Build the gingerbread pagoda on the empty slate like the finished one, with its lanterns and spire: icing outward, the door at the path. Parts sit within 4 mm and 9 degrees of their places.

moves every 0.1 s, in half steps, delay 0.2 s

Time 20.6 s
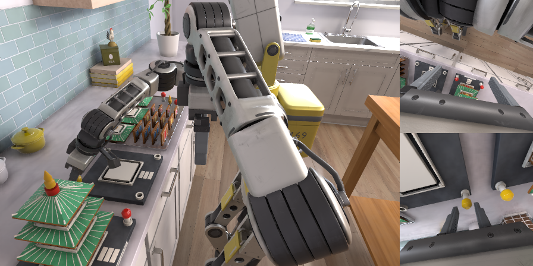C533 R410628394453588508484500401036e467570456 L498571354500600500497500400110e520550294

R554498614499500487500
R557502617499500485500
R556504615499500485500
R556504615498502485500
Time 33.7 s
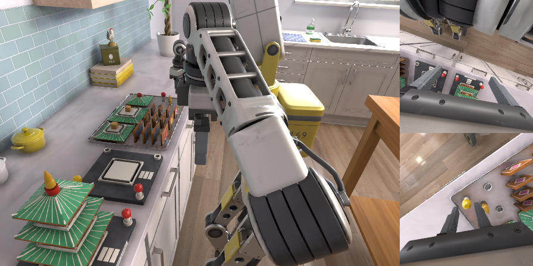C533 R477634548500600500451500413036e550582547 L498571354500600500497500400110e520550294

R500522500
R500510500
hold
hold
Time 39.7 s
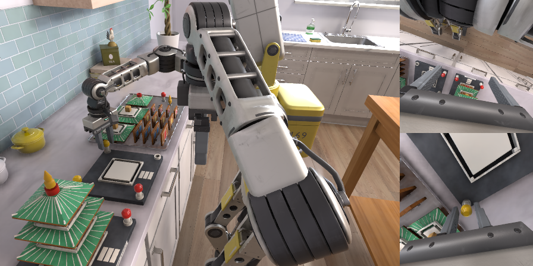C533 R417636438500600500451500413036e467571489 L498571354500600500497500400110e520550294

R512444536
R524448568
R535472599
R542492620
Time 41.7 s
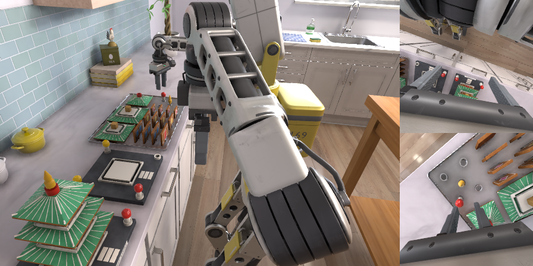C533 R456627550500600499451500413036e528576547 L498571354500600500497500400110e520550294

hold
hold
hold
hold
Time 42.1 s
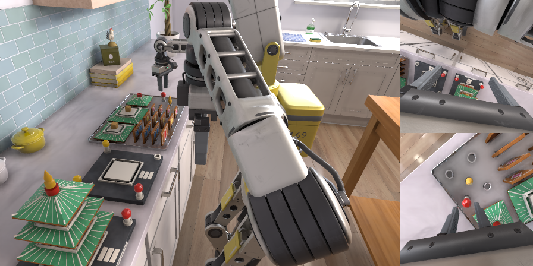C533 R456630551500600500451500413036e528576547 L498571354500600500497500400110e520550294

R498508500
R498518500
R500532500
R500538500
R500534500
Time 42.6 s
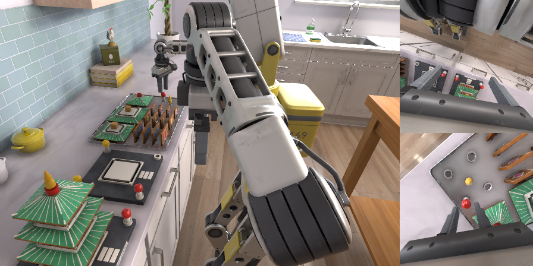C533 R456634551500600500451500413036e528577547 L498571354500600500497500400110e520550294

R500524500
hold
hold
R500500500
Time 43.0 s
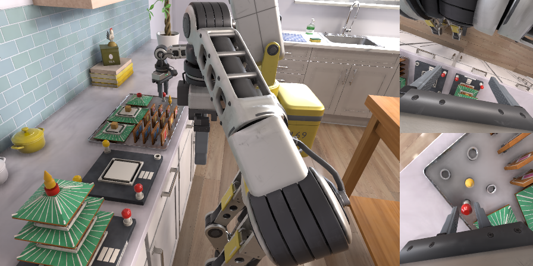C533 R456639551500600500451500413036e528577547 L498571354500600500497500400110e520550294

hold
R500500500500500500485
hold
hold
hold
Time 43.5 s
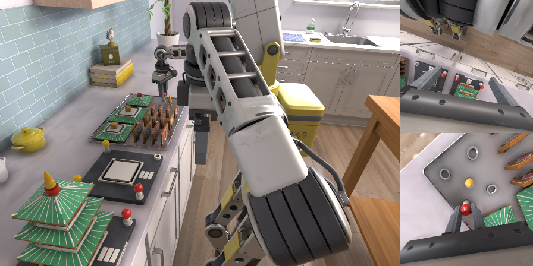C533 R456639551500600500451500413023e528577547 L498571354500600500497500400110e520550294

R500498500
R500486500
R500466500
R500436500
R500412492
R501418453
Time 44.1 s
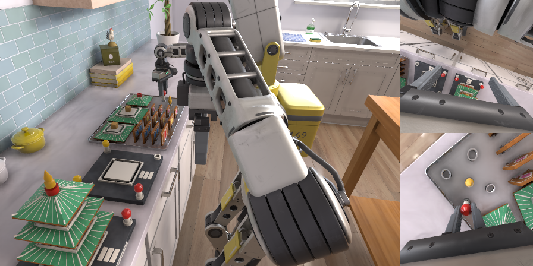C533 R456634551500600500451500413023e528577547 L498571354500600500497500400110e520550294

R503440412e497484497
R506468384e491484496
R507488372
R506496368
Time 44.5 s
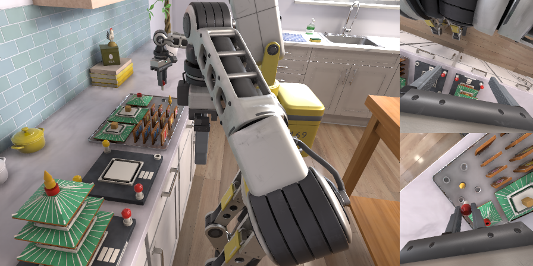C533 R457619538500600500451500413023e527574546 L498571354500600500497500400110e520550294

R507498366
R507498364
R507498366e437472478
R507498366
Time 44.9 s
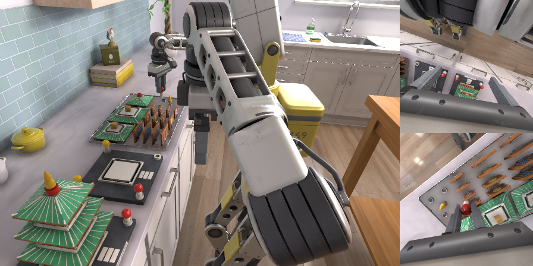C533 R458617510500600501451501413023e519571544 L498571354500600500497500400110e520550294

R507498366
R507498366
R507498366e410468439
R507498364e409466426
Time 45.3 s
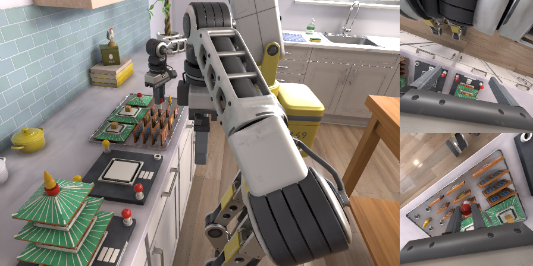C533 R460617481500600501451501413023e502565536 L498571354500600500497500400110e520550294

R507498364e412470414
R505498365e417474403
R506500370e427480397
R506514386e441494407
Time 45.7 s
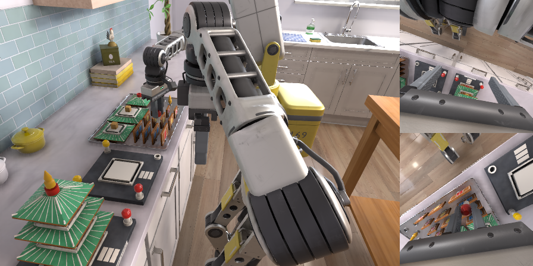C533 R462616453500600501451501413023e483558518 L498571354500600500497500400110e520550294

R505534413e457506425
R501552453
R498562485
R498556500
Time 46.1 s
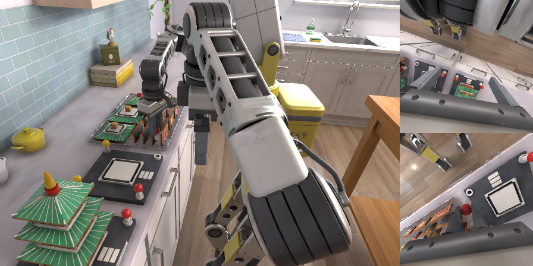C533 R463621431500600501451501413023e473558501 L498571354500600500497500400110e520550294

R500542500
R500522498
R500506500
hold
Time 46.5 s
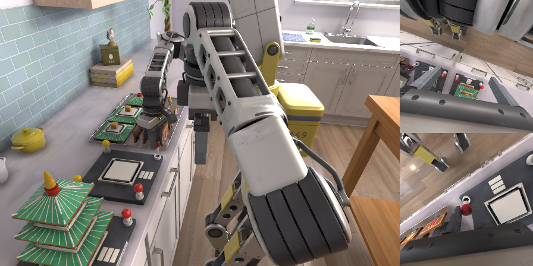C533 R463631431501600500451500413023e472563501 L498571354500600500497500400110e520550294

hold
hold
R500504500
R500508500
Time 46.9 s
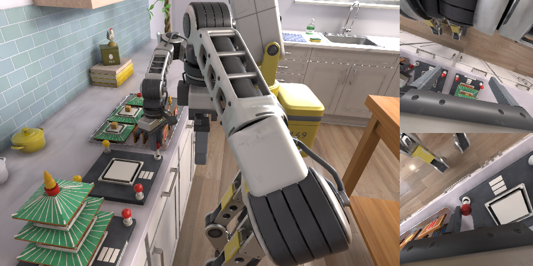C533 R463632431500600500451500413023e472563501 L498571354500600500497500400110e520550294

R500508500
R500508500
R500508500
R500508500
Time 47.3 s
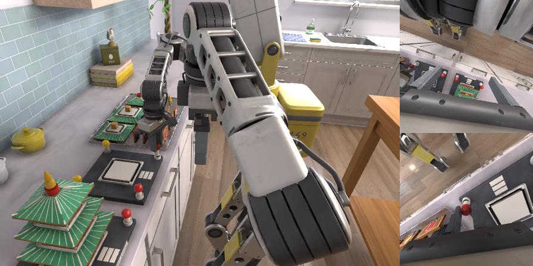C533 R463633431500600500451500413023e471564501 L498571354500600500497500400110e520550294

R500508500
R500508500
R500506500
R500506500
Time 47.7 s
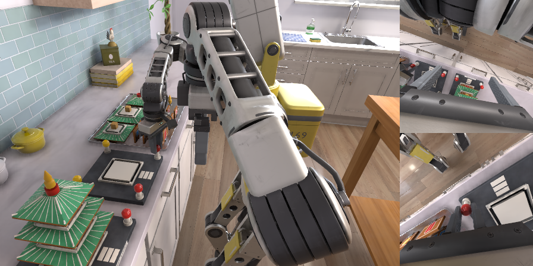C533 R463635431500600500451500413023e471565501 L498571354500600500497500400110e520550294

hold
hold
hold
R500500500500500500509
hold
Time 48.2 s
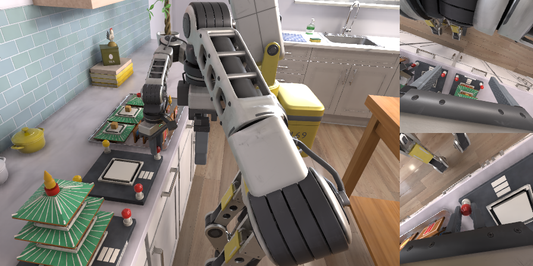C533 R463636431500600500451500413023e471565501 L498571354500600500497500400110e520550294

hold
hold
R500492500
R500476500
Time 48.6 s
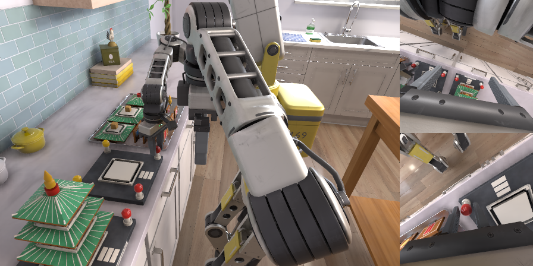C533 R463636431500600500451500413032e471565501 L498571354500600500497500400110e520550294

R500460508500508500500
R502446523500520500500
R504450540500540500500
R505470555500560500500e533478549
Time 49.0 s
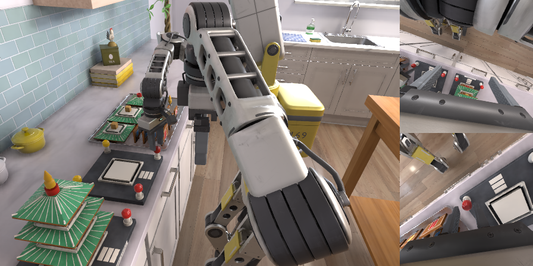C533 R463628433500600500445500416032e473561503 L498571354500600500497500400110e520550294

R504488565500574500500e539482557
R506496567500578500500
R508498568500578500500
R506500567500578500500
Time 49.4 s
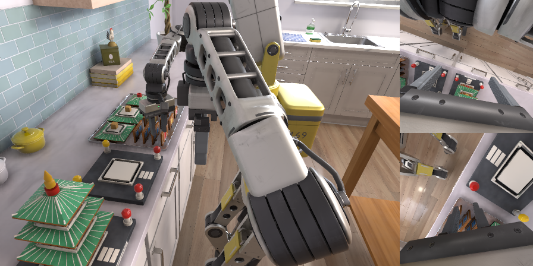C533 R464624446500600499411500454032e481558515 L498571354500600500497500400110e520550294

R504502565502574499500
R506506559502564499500
R503514544500546500500
R502526525500522500500e517508516
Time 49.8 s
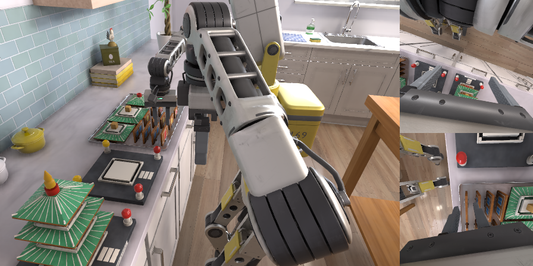C533 R466624460500600500400500506032e491560527 L498571354500600500497500400110e520550294

R501524511
R500512502
hold
hold
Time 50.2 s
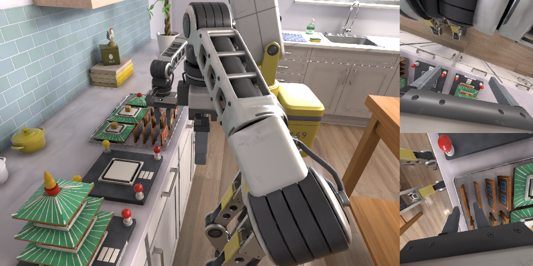C533 R466628463500600500401500516032e493561529 L498571354500600500497500400110e520550294

hold
R502506500500500500485
R502516500
R502528500
R500536500
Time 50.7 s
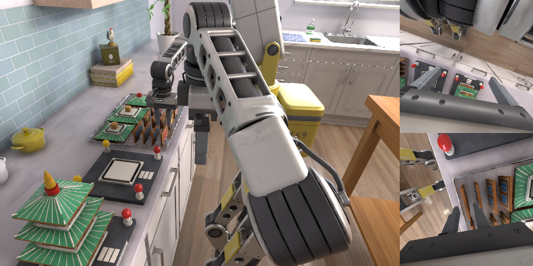C533 R466630463500600500401500516017e493562529 L498571354500600500497500400110e520550294

R500530500
R500520500
R500510500
hold
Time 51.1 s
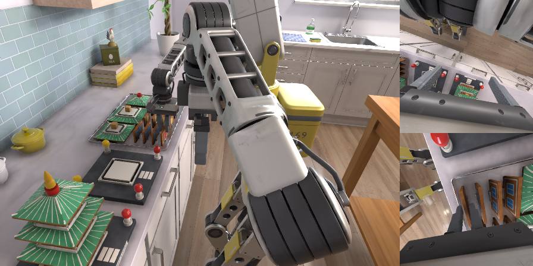C533 R466636463500600500401500516017e492565529 L498571354500600500497500400110e520550294

R500500500
hold
R500500500500500500490
hold
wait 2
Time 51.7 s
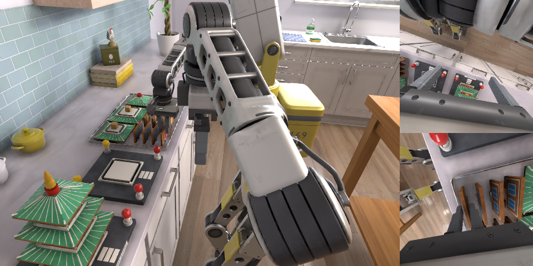C533 R466637463500600500401500516006e492565529 L498571354500600500497500400110e520550294

R500498500
R500486500
R500468500
R500442500
R500420494e509462496
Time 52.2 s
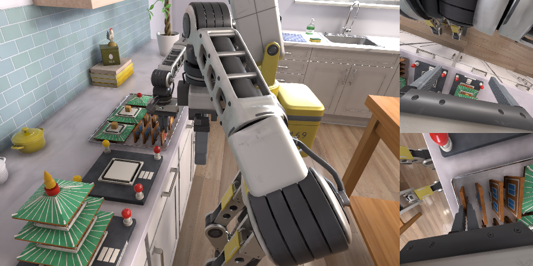C533 R466634463500600500401500516006e492564529 L498571354500600500497500400110e520550294

R490418465e485452469
R480430429
R471458400
R467482385
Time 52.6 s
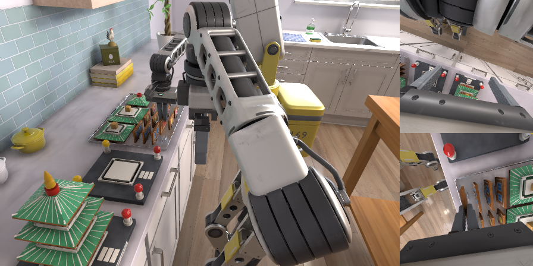C533 R465619458500600500401500516006e489555523 L498571354500600500497500400110e520550294

R466494378
R467494376e446486386
R465496376e457490382
R465502382
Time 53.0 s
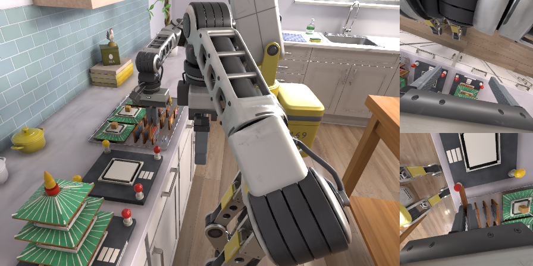C533 R458614433501600501401501516006e475551499 L498571354500600500497500400110e520550294

R473520409
R480538439
R482556473
R483562494
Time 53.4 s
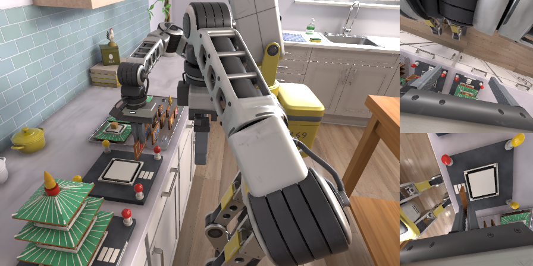C533 R452616411501600500401501516006e469553479 L498571354500600500497500400110e520550294

R487552503
R493536502
R496518501
hold
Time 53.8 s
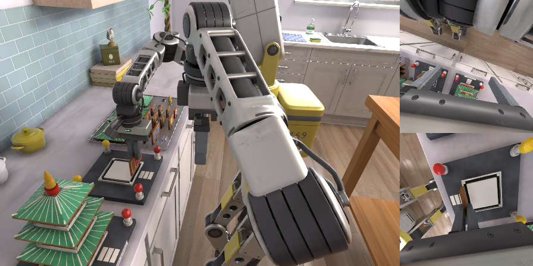C533 R449628409500600500401500516006e467559477 L498571354500600500497500400110e520550294

hold
R500500500
hold
R498504500
R498506501
R498508501
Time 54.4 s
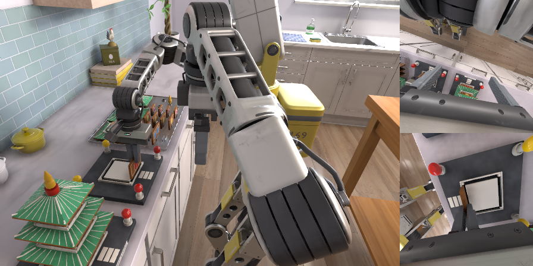C533 R449629409500600500401500516006e467560477 L498571354500600500497500400110e520550294

R498508501
R498508500
R500510500
R500510500
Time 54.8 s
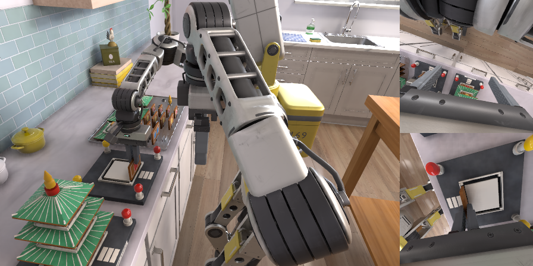C533 R448631409500600500401500516006e467561477 L498571354500600500497500400110e520550294

R500510500
hold
hold
R500500500
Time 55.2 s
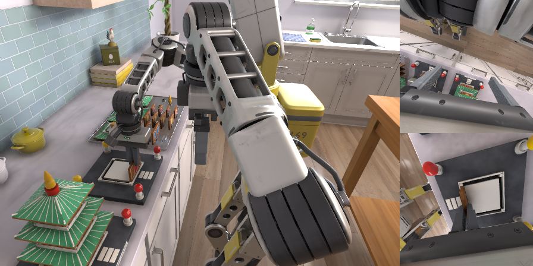C533 R448633409500600500401500516006e467562477 L498571354500600500497500400110e520550294

hold
R500500500500500500511
hold
hold
hold
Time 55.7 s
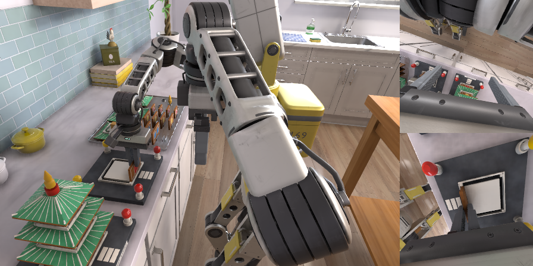C533 R448633409500600500401500516017e467562477 L498571354500600500497500400110e520550294

R500498500
R500488500
R501472502
R503454519
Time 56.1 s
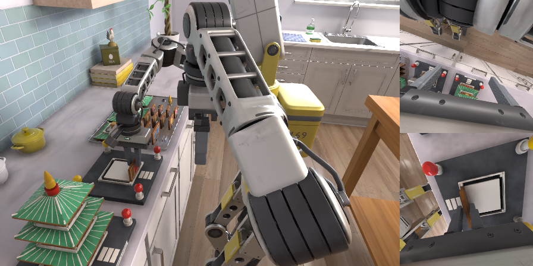C533 R448632409500600500401500516017e467561477 L498571354500600500497500400110e520550294

R507446545
R513462581e522470578
R518484610
R521498623
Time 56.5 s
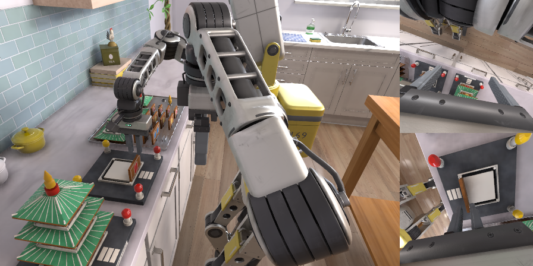C533 R450623419500600500401500516017e470555487 L498571354500600500497500400110e520550294

R523504623
R523504623
R522504621e566508601
R518510610
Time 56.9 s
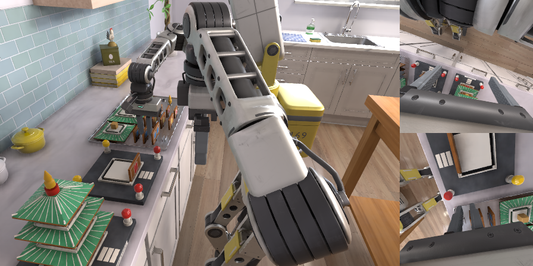C533 R454623445500600499401500516017e480556512 L498571354500600500497500400110e520550294

R515516590
R509524554
R503526521
R499518504
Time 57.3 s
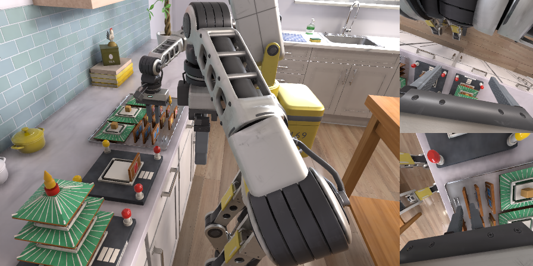C533 R457626464500600499401500516017e491560527 L498571354500600500497500400110e520550294

hold
hold
hold
R500506498
R500516498
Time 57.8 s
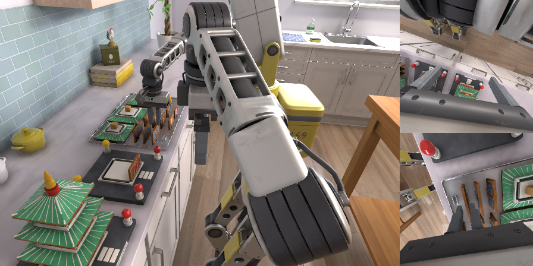C533 R457628465500600500401500516017e491561527 L498571354500600500497500400110e520550294

R500528500
R500534500
R500532500
R500522500
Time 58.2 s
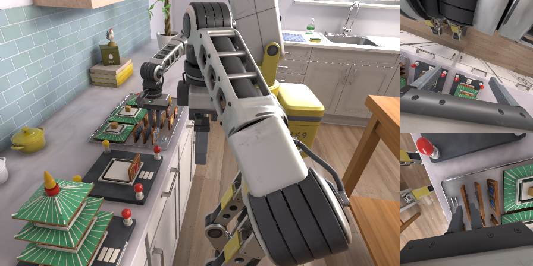C533 R457633465500600500401500516017e490563527 L498571354500600500497500400110e520550294

R500510500
hold
hold
R500500500500500500490
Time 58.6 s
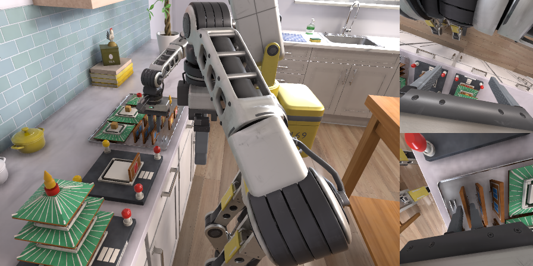C533 R457637465500600500401500516017e490564527 L498571354500600500497500400110e520550294

hold
hold
hold
R500492500
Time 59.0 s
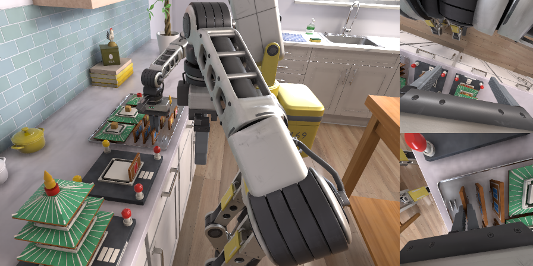C533 R457637465500600500401500516006e490564527 L498571354500600500497500400110e520550294

R500478500
R500452500e508474500
R500422500e514462501
R493412480500510500500e499458485
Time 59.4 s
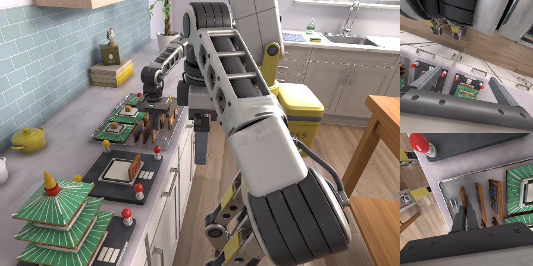C533 R457631465500600500401500516006e491562527 L498571354500600500497500400110e520550294

R482426446500528500500e472460456
R471450417500548500500e452458428
R464474403500564500500
R463488398500572500500
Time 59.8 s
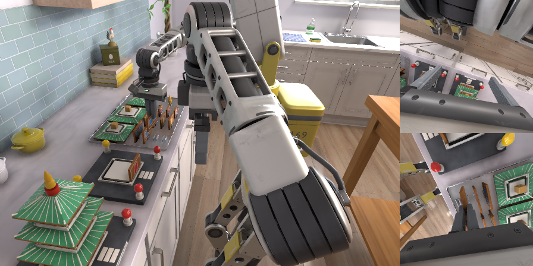C533 R454616454500600500406500535006e486553519 L498571354500600500497500400110e520550294

R464494396500576500500
R464494394500576500500
R464492394500576502500
R464492396500576502500
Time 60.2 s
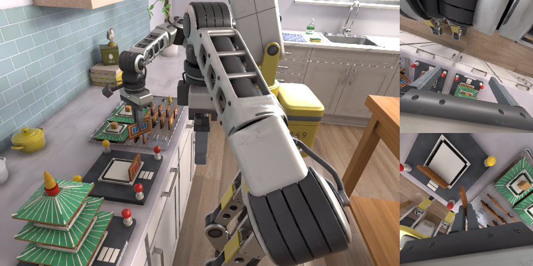C533 R446614432501600500439500579006e475548497 L498571354500600500497500400110e520550294

R463494398500576502500e484492389
R463496398500574502500
R464496403500568502500
R472512421498552501500
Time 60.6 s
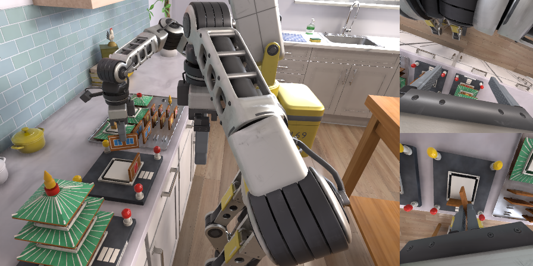C533 R438612409500600501491499600006e471547472 L498571354500600500497500400110e520550294

R480536448498528500500
R489554477500510500500
R496566499
R500560508500500502500
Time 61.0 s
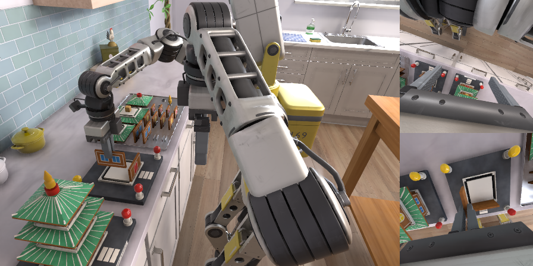C533 R434619397501600500516500599006e470553458 L498571354500600500497500400110e520550294

R501546511
R502528507
R501512504
hold
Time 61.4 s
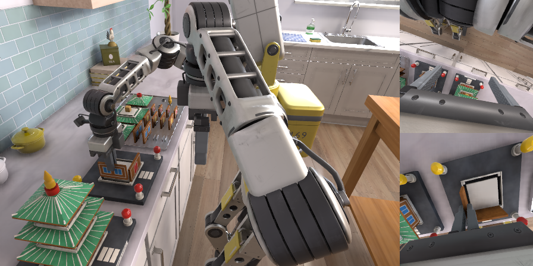C533 R434629398500600500516500599006e469557460 L498571354500600500497500400110e520550294

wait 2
R500502500
R500506502
R499508504
R500508502
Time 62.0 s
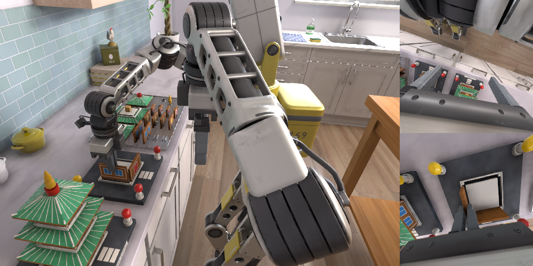C533 R434630399500600500516500599006e469558460 L498571354500600500497500400110e520550294

R502508500
R502510500
R500510502
R500510500
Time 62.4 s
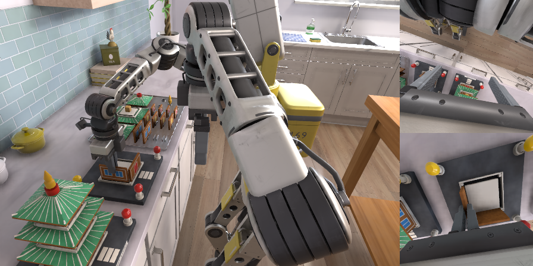C533 R435632399500600500516500599006e468559460 L498571354500600500497500400110e520550294

R500508500
hold
hold
R500500500500500500511
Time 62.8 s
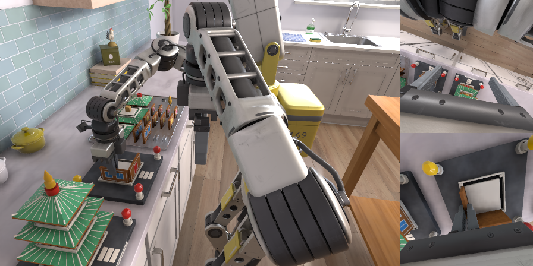C533 R434633399500600500516500599006e468559460 L498571354500600500497500400110e520550294

hold
hold
hold
R500498500
